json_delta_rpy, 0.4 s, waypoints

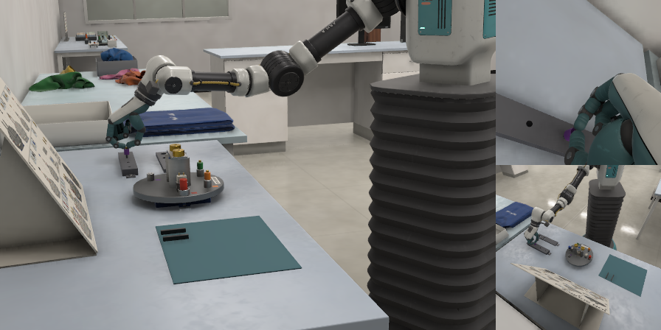R 576 -585 39, 0 0 -100, 76 -65 0, 0, tips 18 37 106, 19 53 108, 6 44 65, -9 41 58, -21 41 53. Base. Camera 1465 806 407, -67 -70 -25, -72 69 -2

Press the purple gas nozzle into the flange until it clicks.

{"arm": {"position": {"x": 2.2, "y": 4.1, "z": 23.7}, "rotation": {"roll": 0.1, "pitch": 0.0, "yaw": 3.2}, "thumb": {"thumb_x": 0.6, "thumb_y": 4.9, "thumb_z": -2.8}, "index": {"index_x": 0.8, "index_y": -4.7, "index_z": -2.8}, "middle": {"middle_x": 0.0, "middle_y": 1.0, "middle_z": -1.4}, "ring": {"ring_x": -1.0, "ring_y": 1.2, "ring_z": -1.2}, "little": {"little_x": 0.1, "little_y": 0.4, "little_z": -0.9}}, "base": {"forward": 0.1, "left": 0.0, "turn_left": 0.0}}
